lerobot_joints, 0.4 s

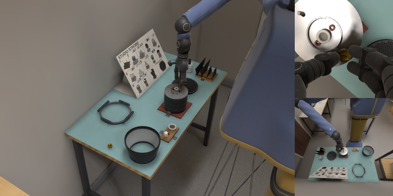R joints 88 60 -120 117 -61 -15 -169, 574 -388 924, 0 0 -100, 67 -74 0, 12, tips 0 -18 177, 15 16 178, -15 16 178. Torso joints 915. Base. Camera -36 996 2070, 40 -65 -65, -85 -52 0
{"j1.pos": 87.8, "j2.pos": 60.0, "j3.pos": -120.0, "j4.pos": 116.6, "j5.pos": -61.5, "j6.pos": -15.0, "j7.pos": -168.9, "grip.pos": 8, "thumb_x.pos": 0.0, "thumb_y.pos": -18.3, "thumb_z.pos": 176.6, "index_x.pos": 15.2, "index_y.pos": 16.3, "index_z.pos": 177.7, "middle_x.pos": -15.2, "middle_y.pos": 16.5, "middle_z.pos": 178.0, "t1.pos": 915.1, "forward.pos": 0.0, "left.pos": 0.0, "turn_left.pos": 0.0}

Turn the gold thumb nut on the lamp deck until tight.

{"j1.pos": 87.8, "j2.pos": 60.0, "j3.pos": -120.0, "j4.pos": 116.6, "j5.pos": -61.5, "j6.pos": -14.9, "j7.pos": -168.9, "grip.pos": 2, "thumb_x.pos": 0.0, "thumb_y.pos": -13.3, "thumb_z.pos": 176.6, "index_x.pos": 15.2, "index_y.pos": 12.2, "index_z.pos": 177.7, "middle_x.pos": -15.2, "middle_y.pos": 11.5, "middle_z.pos": 178.0, "t1.pos": 915.2, "forward.pos": 0.0, "left.pos": 0.0, "turn_left.pos": 0.0}
